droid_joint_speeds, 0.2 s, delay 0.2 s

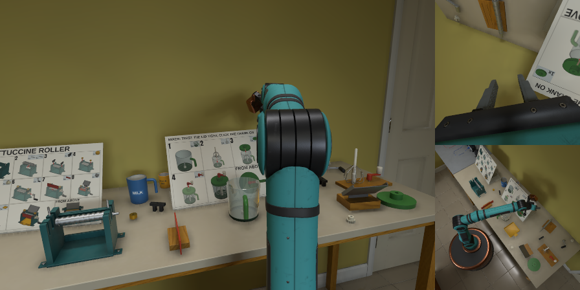R joints 39 5 83 4 41 -51, 700 -511 284, 63 -45 -64, 5 84 -55, 43. Base. Camera -181 274 472, 84 -49 -23, -51 -86 -3

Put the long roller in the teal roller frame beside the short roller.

[0.17, 0.36, -0.29, 0.21, 0.49, 0.07, 0.61, 0.000, 0.000, 0.00]
